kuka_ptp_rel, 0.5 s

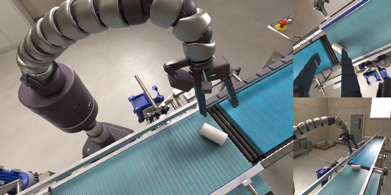R joints -4 19 -1 6 -14 28 -109, 768 -9 238, 26 -23 -94, -89 -44 -14, 85. Torso joints 403. Camera 714 -309 774, -26 48 -84, 95 31 -12

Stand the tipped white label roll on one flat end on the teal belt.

PTP_REL {A1 3.14, A2 0.47, A3 0.07, A4 2.04, A5 2.17, A6 -4.75, A7 -22.11}
GRIP(81.8)
